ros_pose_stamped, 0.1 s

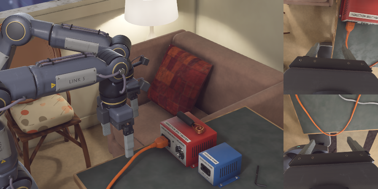R 352 -268 254, 0 -1 -100, 0 -100 1, 110. L 537 -10 161, 8 0 -100, -1 -100 0, 77. Camera -96 -1135 958, 45 74 -50, 84 -54 -4
right_pose: {position: {x: 0.3521, y: -0.2682, z: 0.2540}, orientation: {x: 1.000, y: -0.001, z: 0.002, w: 0.003}}
right_gripper: {position: 0.1100}
left_pose: {position: {x: 0.5366, y: -0.0098, z: 0.1607}, orientation: {x: -0.999, y: 0.003, z: -0.039, w: 0.001}}
left_gripper: {position: 0.0770}

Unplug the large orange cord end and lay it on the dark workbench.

right_pose: {position: {x: 0.3518, y: -0.2682, z: 0.2541}, orientation: {x: 1.000, y: -0.001, z: 0.001, w: 0.003}}
left_pose: {position: {x: 0.5560, y: -0.0531, z: 0.1399}, orientation: {x: -0.998, y: 0.007, z: -0.064, w: -0.002}}
